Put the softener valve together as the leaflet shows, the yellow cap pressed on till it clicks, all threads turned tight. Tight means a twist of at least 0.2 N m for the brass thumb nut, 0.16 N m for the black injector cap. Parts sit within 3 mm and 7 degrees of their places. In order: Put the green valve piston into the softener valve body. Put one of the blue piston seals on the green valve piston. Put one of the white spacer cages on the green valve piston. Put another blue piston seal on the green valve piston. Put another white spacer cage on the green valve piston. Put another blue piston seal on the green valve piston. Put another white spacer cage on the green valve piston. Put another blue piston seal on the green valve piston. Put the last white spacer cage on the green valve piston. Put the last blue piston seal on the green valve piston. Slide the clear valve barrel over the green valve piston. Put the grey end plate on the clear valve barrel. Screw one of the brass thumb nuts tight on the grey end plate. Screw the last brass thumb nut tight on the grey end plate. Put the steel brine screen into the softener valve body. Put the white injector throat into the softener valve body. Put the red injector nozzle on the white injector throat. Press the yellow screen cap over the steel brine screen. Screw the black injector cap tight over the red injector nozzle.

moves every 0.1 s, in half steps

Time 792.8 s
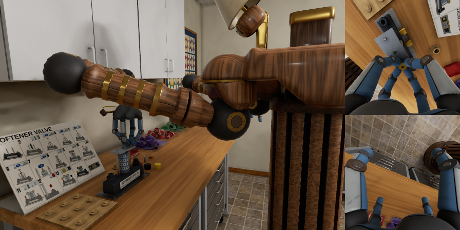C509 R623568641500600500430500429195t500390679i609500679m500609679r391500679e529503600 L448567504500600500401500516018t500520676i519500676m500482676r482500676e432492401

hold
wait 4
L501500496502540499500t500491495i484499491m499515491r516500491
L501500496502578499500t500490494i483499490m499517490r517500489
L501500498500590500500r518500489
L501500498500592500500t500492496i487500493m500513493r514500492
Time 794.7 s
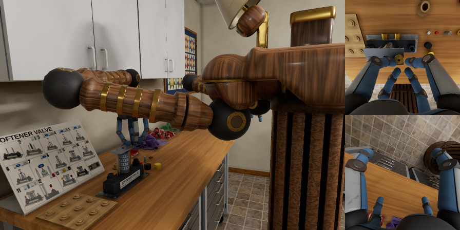C509 R623567640500600500430500429195t500390679i609500679m500609679r391500679e529503600 L453566505500600500465500594023t500522676i526487677m499479677r479500677e429502404

L452500535t500499500i494514498
L442500515t500502502i493523499
L451500483t500502501i490517496m504507498
L464502454i498502500m512515496
L490500443i501497501m515520494
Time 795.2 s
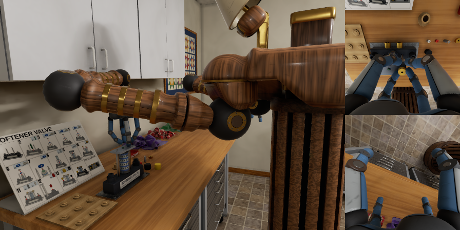C509 R624568641500600500430500429195t500390679i609500679m500609679r391500679e529503600 L443566506501600500465501594036t500522676i520504675m491466681r477502678e429504401

L521502442i502496501m507513494r505496498
L546502457499500502500m501502499r508490497
L559500481m498497501r511481497
L555502511t500493497r515486494
L542504536t500484494r505494498
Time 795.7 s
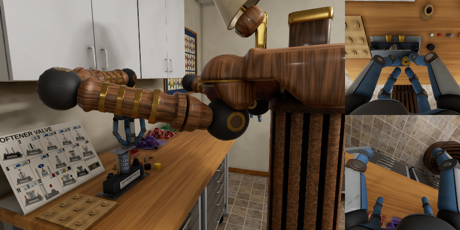C509 R623568641500600500430500429195t500390679i609500679m500609679r391500679e529503600 L452566501499600501465498594033t500533681i521500676m500481676r480501676e429502398

L508500548t500483493r499499500
L475500551r497501501
L452502535t500501500i494513498m500499500
L441500513t500504502i492522498r499501501
L451500483i489515496m504506498
